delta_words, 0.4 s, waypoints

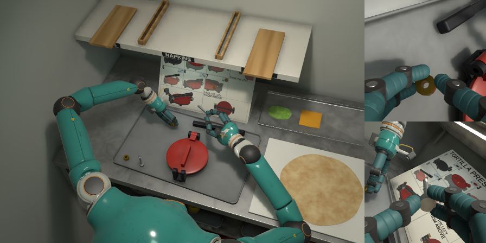R 16 1186 962, -56 7 82, 56 -70 44, 7, tips 0 -13 145, 12 10 146, -12 12 147. L -138 1325 1056, 53 84 -15, 54 -47 -69, 11, tips 0 18 146, 12 -3 145, -12 -17 147. Base. Camera 1374, -6 78 62, 100 7 0

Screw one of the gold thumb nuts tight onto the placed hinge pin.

R right 9 down 51 near 2 tipaway 2 ccw 8 tipright 11 close 7t500510496i500494498m500490496 L right 3 down 1 near 7 tipnear 18 ccw 17 tipleft 8 close 11t500496498i500500500m500506498
